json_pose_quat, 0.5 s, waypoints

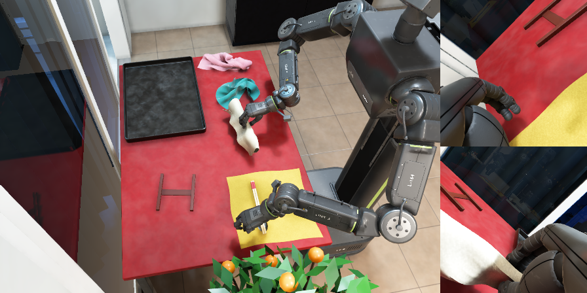R 452 -115 83, 42 2 -91, 91 4 42, 7, tips 12 28 104, 20 47 105, 6 49 105, -9 36 47, -18 35 43. L 524 284 64, 0 0 -100, -100 1 0, 45, tips 13 -11 104, 20 -68 105, 6 -68 105, -8 -34 55, -18 -33 50. Base. Camera 705 749 1161, -10 -58 -81, -99 16 1
{"right": {"position": [0.452, -0.115, 0.083], "rotation": [0.149, 0.673, 0.707, 0.155], "gripper": 0.007, "thumb": [0.012, 0.028, 0.104], "index": [0.020, 0.047, 0.105], "middle": [0.006, 0.049, 0.105], "ring": [-0.009, 0.036, 0.047], "little": [-0.018, 0.035, 0.043]}, "left": {"position": [0.524, 0.284, 0.064], "rotation": [0.001, -0.704, 0.710, 0.001], "gripper": 0.045, "thumb": [0.013, -0.011, 0.104], "index": [0.020, -0.068, 0.105], "middle": [0.006, -0.068, 0.105], "ring": [-0.008, -0.034, 0.055], "little": [-0.018, -0.033, 0.050]}, "base": [0.000, 0.000, 0.000]}

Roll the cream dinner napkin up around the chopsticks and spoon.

{"right": {"position": [0.460, -0.111, 0.092], "rotation": [0.206, 0.658, 0.691, 0.218], "gripper": 0.000, "thumb": [0.014, 0.044, 0.099], "index": [0.018, 0.040, 0.103], "middle": [0.005, 0.042, 0.102], "little": [-0.018, 0.034, 0.043]}, "left": {"position": [0.524, 0.284, 0.063], "gripper": 0.044, "middle": [0.005, -0.068, 0.105], "little": [-0.018, -0.033, 0.049]}}
